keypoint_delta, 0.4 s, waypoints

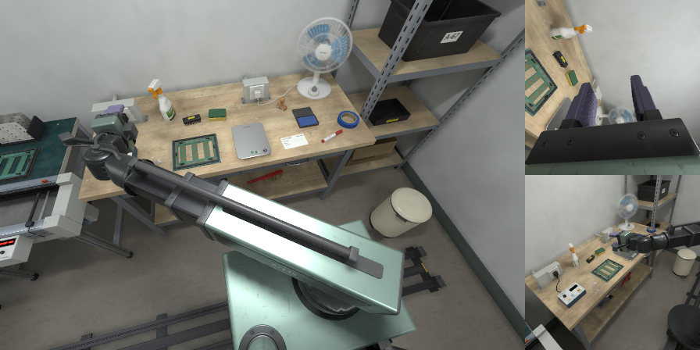R -398 428 459, -23 17 96, -4 -98 17, 48. Base. Camera 1647, 0 85 53, 100 0 0

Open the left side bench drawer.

R500594500500500499500500500 B500500500
